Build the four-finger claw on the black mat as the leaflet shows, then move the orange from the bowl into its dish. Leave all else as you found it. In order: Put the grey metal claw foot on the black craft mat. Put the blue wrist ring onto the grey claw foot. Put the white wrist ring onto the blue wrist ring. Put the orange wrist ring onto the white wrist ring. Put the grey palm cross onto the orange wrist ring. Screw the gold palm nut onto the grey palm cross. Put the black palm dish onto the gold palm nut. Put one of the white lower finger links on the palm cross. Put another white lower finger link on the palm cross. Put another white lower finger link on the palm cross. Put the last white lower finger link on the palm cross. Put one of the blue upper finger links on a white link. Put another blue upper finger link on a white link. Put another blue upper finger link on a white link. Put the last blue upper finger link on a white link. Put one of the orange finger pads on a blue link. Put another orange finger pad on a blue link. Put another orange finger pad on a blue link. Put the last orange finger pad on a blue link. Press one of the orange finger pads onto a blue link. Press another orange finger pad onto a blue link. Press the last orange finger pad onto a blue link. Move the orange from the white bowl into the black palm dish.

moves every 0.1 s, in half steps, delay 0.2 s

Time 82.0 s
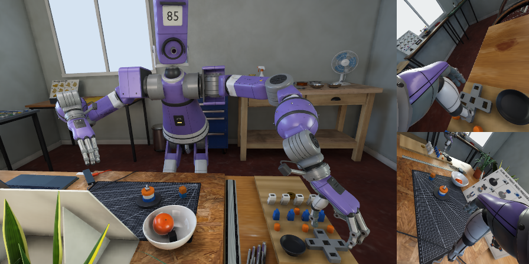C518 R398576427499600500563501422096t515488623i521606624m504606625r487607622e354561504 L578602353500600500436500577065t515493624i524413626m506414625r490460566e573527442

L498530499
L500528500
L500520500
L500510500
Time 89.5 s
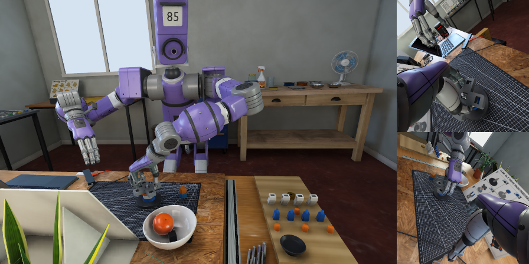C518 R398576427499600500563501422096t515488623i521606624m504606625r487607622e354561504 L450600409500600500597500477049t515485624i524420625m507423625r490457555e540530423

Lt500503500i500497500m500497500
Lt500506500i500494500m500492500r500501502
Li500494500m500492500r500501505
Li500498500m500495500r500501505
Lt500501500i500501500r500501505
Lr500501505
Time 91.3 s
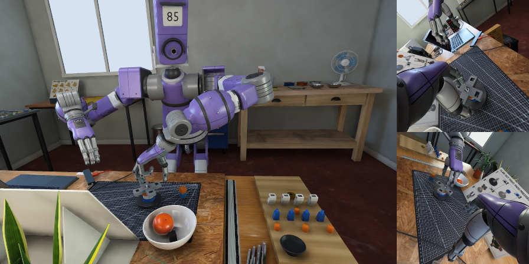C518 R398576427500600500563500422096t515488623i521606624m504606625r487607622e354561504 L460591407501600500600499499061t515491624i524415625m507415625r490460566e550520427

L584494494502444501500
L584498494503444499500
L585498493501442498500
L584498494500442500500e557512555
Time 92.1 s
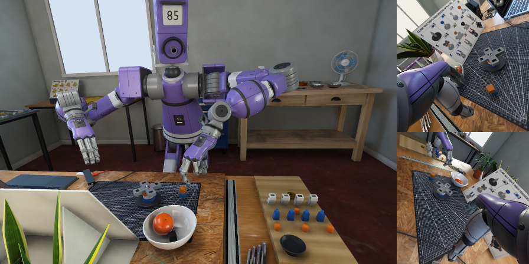C518 R398576427499600500563500422096t515488623i521606624m504606625r487607622e354561504 L497589404499600500567500574061t515491624i524415625m507415625r490460566e580517449

L584506499501444498500e530516547
L584504499501444498500e525514542
L583504501501444498500e520512540
L581506500501444498500e515512535
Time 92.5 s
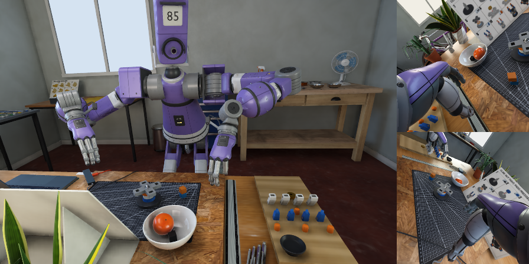C518 R399576427500600500563500422096t515488623i521606624m504606625r487607622e354561504 L518589403499600501525500597061t515491624i524415625m507415625r490460566e589522463

L583508501501444498500e514510530
L585510501501444498500
L582508502498446499500
L582510502498444499500
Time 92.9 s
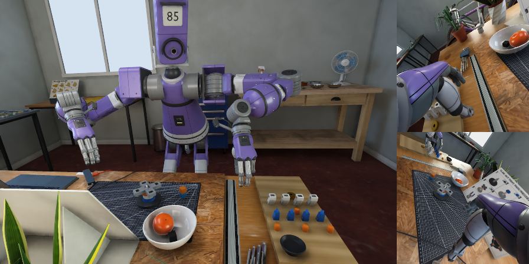C518 R398576427499600500563500422096t515488623i521606624m504606625r487607622e354561504 L534591403499600501488499599061t515491624i524415625m507415625r490460566e592524469

L582512502501444498500
L583512505501444498500
L580512506501446498500
L580514506501446498500
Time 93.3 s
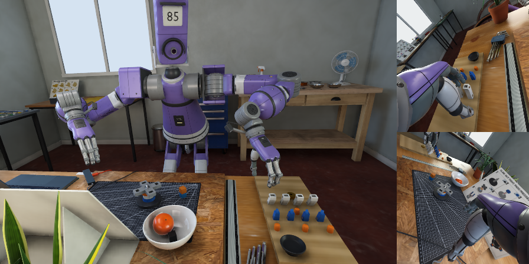C518 R398576427499600500563500422096t515488623i521606624m504606625r487607622e354561504 L552593403499600500447499585061t515491624i524415625m507415625r490460566e594526474

L573514507500450500500
L561510505500458500500
L543508504501470498500
L526506502501482498500
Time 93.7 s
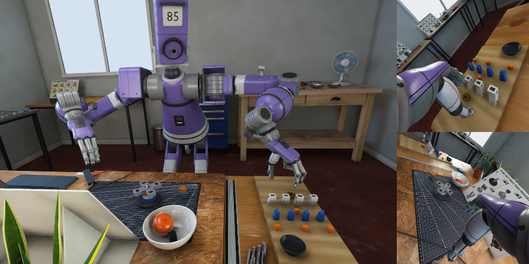C518 R399576427499600500563500422096t515488623i521606624m504606625r487607622e354561504 L571596404499600500416499554061t515491624i524415625m507415625r490460566e595527477

L513504500
L504500500500498500500
hold
hold
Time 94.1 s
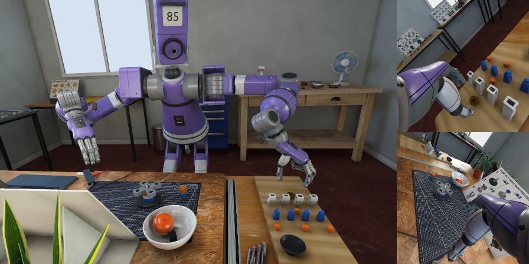C518 R398576427499600500563501422096t515488623i521606624m504606625r487607622e354561504 L576597405499600500410499544061t515491624i524415625m507415625r490460566e595527476

L500502500t500497500i500503500m500503500
L500506500t500492500i500509500m500509500
L499508502t500498500i500501500m500501500
L497510501501498498500t500493500i500503500m499503500r500500498
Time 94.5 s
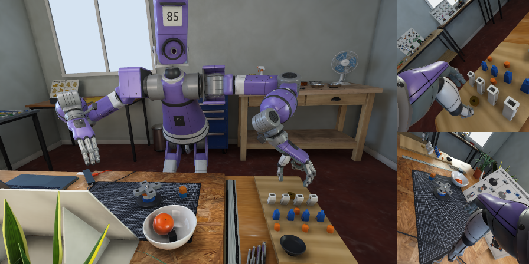C518 R398576427499600500563501422096t515488623i521606624m504606625r487607622e354561504 L576597405499600500410499544055t515489625i524418625m507418626r490460566e595527476

L497514501t500498500i500504500m500504500r501500500
L500518500t500496500i500505500
L500528500t500499500i500501500m500501500r500500501
L497536501t500494499i500502500m500502499r500500499
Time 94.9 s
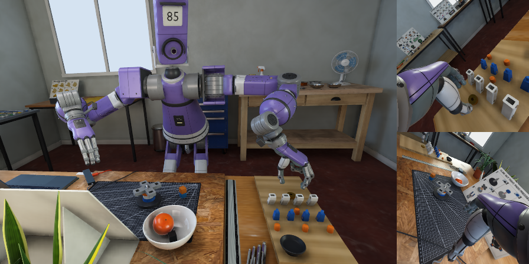C518 R398576427499600500563501422096t515488623i521606624m504606625r487607622e354561504 L576600405500600500410500543045t515484625i524423625m507423626r490460566e594527475

L498540499498500499500t500499500m500502500r499500500
L500536500t500498500m500503500
L500526500t500501500m500501500r500500501
L500516500
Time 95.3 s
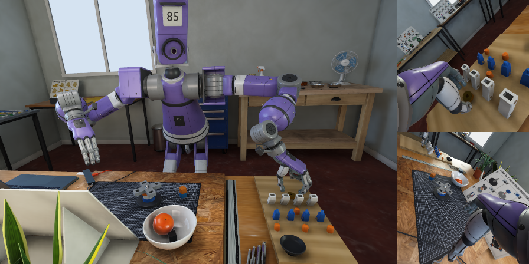C518 R398576427499600500563501422096t515488623i521606624m504606625r487607622e354561504 L576609405501600500410501543041t515481624i524425625m507425625r490460566e593529472

hold
hold
hold
Lt500496500i500505500m500505500
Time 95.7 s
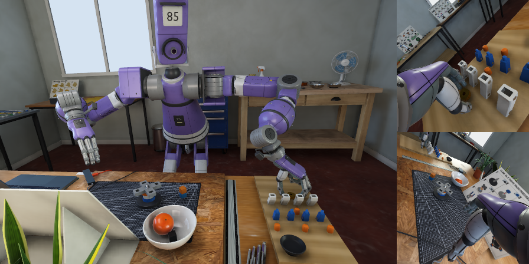C518 R398576427499600500563501422096t515488623i521606624m504606625r487607622e354561504 L576611405501600500410501543041t515481624i524425625m506426625r490460566e593529471

hold
Lt500496500i500505500m500505500
Lt500496500i500505500m500505500
Li500505500m500505500
Lt500496500i500505500m500505500
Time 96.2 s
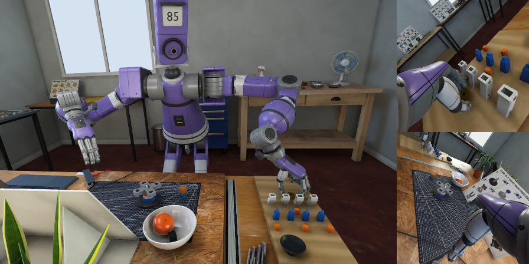C518 R398576427499600500563501422096t515488623i521606624m504606625r487607622e354561504 L576611405500600500410501543030t515477624i524431625m506432625r490460566e593529471

Lt500496500i500505500m500505500
Lt500496500i500505500m500505500
Lt499500500i500501500m500501500
Lt500495499i499502499m500501499r500500499
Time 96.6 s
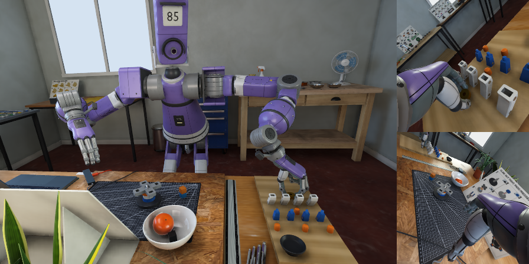C518 R398576427499600500563501422096t515488623i521606624m504606625r487607622e354561504 L576611405500600500410501543022t515474625i524437626m507437626r490460566e593529471

Lt501490497i499503498m500503498r500500497
Lt501487497i499505498m499505498
L500498500t501489497r500500497
L500494500i499506499m500506498r500500497
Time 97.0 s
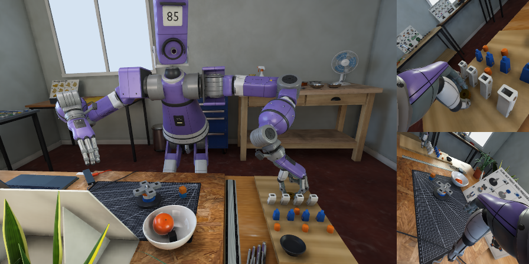C518 R398576427499600500563501422096t515488623i521606624m504606625r487607622e354561504 L576611405500600500410501543020t515472624i524437625m506437625r490460564e593529471

L498484499m500506498r500500497
L494472499500502500500r500500497
L481464501
L463460501500504500500r500499497
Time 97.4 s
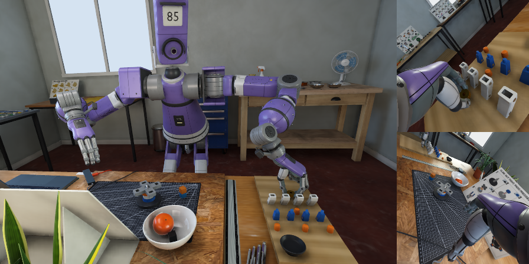C518 R398576427499600500563501422096t515488623i521606624m504606625r487607622e354561504 L575607405500600500410501543020t515473624i524437626m506437625r490460560e593529472

L442462499500508500500e493486478
L423468500502510501500
L410474500500510500500r500499499
L402480501500512500500
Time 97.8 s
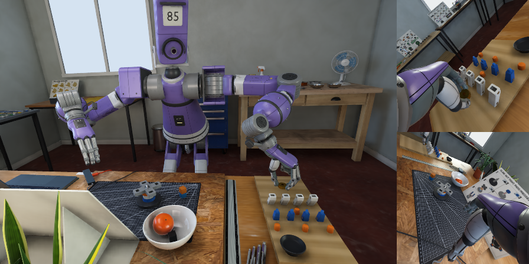C518 R399576427499600500563501422096t515488623i521606624m504606625r487607622e354561504 L566600405500600499412501547020t515473624i524437626m506437625r490459558e593527471

L401482500502512501500e462488430
L401484500502512501500r500499499e455482427
L401484500500512500500
L402486503500512500500
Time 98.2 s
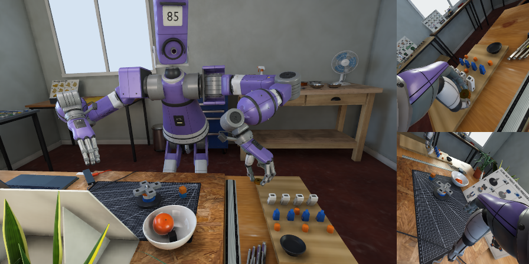C518 R399576427499600500563501422096t515488623i521606624m504606625r487607622e354561504 L542595406501600500417501556020t515473624i524438626m506437625r490458557e584524454

L400488502502512501500
L398490501502512501500e431494433
L401490500500512500500e427492437
L401490500500512500500e420498442
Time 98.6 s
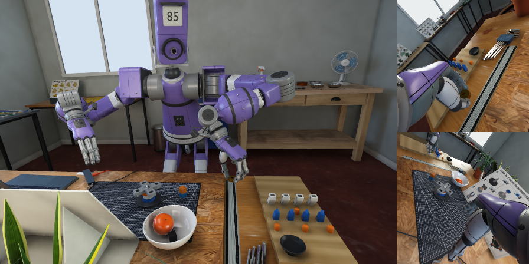C518 R399576427499600500563501422096t515488623i521606624m504606625r487607622e354561504 L520592407501600500422501563020t515473624i524438626m506437625r490457556e570523439

L398492501502512501500e417500448
L400494502501512503500e415496456
L402498501499512502500e409480462
L400498502500514500500e402480467
